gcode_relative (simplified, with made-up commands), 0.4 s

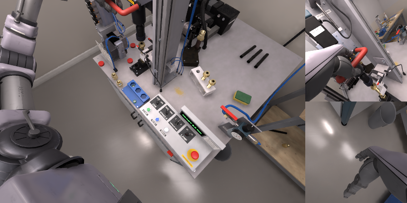R 9 -413 588, -67 -19 -72, 74 -5 -68, 96, tips 15 -12 123, 26 106 124, 5 106 125, -16 106 122, -40 102 103. L 526 503 1296, 31 -25 -92, -68 62 -40, 5, tips 15 -41 125, 23 -70 126, 5 -51 126, -12 -43 62, -27 -38 59. Base. Head 40 68. Camera 204 37 1635, 29 24 -93, 64 -77 0

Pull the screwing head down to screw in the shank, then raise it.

T2 G91 G1 X0.1 Y0.3 Z-18.9 A0.0 B0.0 C0.0 S0.0
T2 M100 (thumb) 5.0 -34.9 -20.5
T2 M100 (index) -2.1 20.9 -6.3
T2 M100 (middle) 0.0 19.2 -12.2
T2 M100 (ring) -0.1 -2.5 -4.4
T2 M100 (little) 0.0 0.0 -3.1
